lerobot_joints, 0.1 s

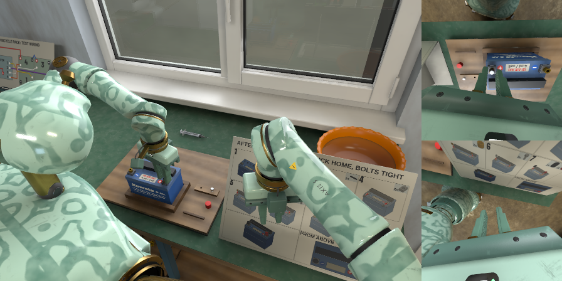R joints 129 64 -91 129 -112 123 -16, 401 -263 228, 0 -1 -100, 63 -77 1, 21. L joints 125 28 -104 123 -104 92 -116, 407 78 142, -1 0 -100, 0 100 0, 18. Torso joints 199. Base. Camera 56 -415 772, 57 49 -66, 60 -80 -8
{"right_j1.pos": 129.1, "right_j2.pos": 64.0, "right_j3.pos": -91.5, "right_j4.pos": 128.7, "right_j5.pos": -112.0, "right_j6.pos": 123.2, "right_j7.pos": -15.9, "right_grip.pos": 19, "left_j1.pos": 124.8, "left_j2.pos": 27.6, "left_j3.pos": -103.6, "left_j4.pos": 122.7, "left_j5.pos": -104.4, "left_j6.pos": 92.3, "left_j7.pos": -116.0, "left_grip.pos": 17, "t1.pos": 198.7, "forward.pos": 0.0, "left.pos": 0.0, "turn_left.pos": 0.0}

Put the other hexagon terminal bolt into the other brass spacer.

{"right_j1.pos": 129.1, "right_j2.pos": 64.0, "right_j3.pos": -91.5, "right_j4.pos": 128.7, "right_j5.pos": -112.0, "right_j6.pos": 123.2, "right_j7.pos": -15.8, "right_grip.pos": 19, "left_j1.pos": 125.1, "left_j2.pos": 28.0, "left_j3.pos": -103.1, "left_j4.pos": 123.3, "left_j5.pos": -104.5, "left_j6.pos": 92.3, "left_j7.pos": -115.1, "left_grip.pos": 17, "t1.pos": 198.7, "forward.pos": 0.1, "left.pos": -0.1, "turn_left.pos": 0.0}
